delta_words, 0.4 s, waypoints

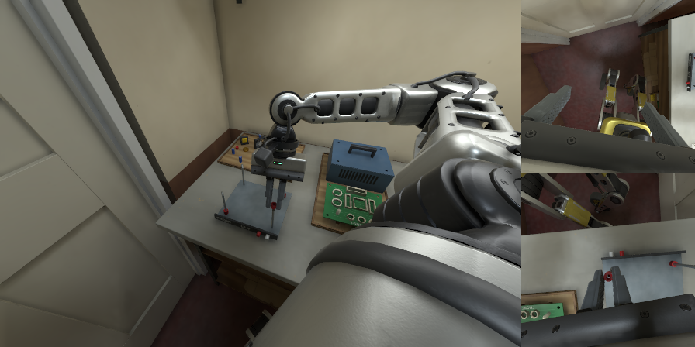R 32 327 263, -7 94 -33, -97 1 23, 14. L -306 80 -35, 0 100 0, 74 0 67, 110. Base. Head -42 42. Camera 446, 0 67 75, 100 0 0

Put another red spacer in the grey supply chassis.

R down 32 close 5
